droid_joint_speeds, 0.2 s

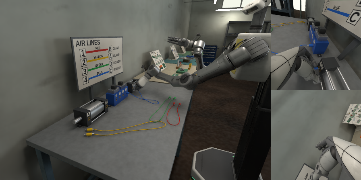R joints 29 31 -28 140 -22 -71 141, 590 -164 456, 74 65 17, 66 -75 3, 104, tips 9 -10 133, 25 112 135, 7 113 135, -11 113 131. L joints 52 0 -33 49 -13 -83 151, 837 97 44, 67 -16 -73, 3 -97 24, 2, tips 17 -37 122, 19 -62 123, 7 -48 68, -11 -46 60. Torso joints 777. Base. Camera 308 1232 490, 39 -86 -35, -91 -42 1

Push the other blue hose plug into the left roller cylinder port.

[0.00, 0.00, 0.00, 0.01, 0.00, -0.01, 0.00, 0.00, 0.000, 0.000, 0.000, 0.000, 0.000, 0.000, 0.000, 0.000, 0.000, 0.000, 0.000, 0.000, -0.07, 0.01, 0.00, 0.13, -0.04, -0.07, -0.01, 0.98, 0.000, 0.000, 0.000, 0.000, 0.000, 0.000, 0.000, 0.000, 0.000, 0.000, 0.000, 0.000, 0.000, 0.000, 0.000, 0.00]
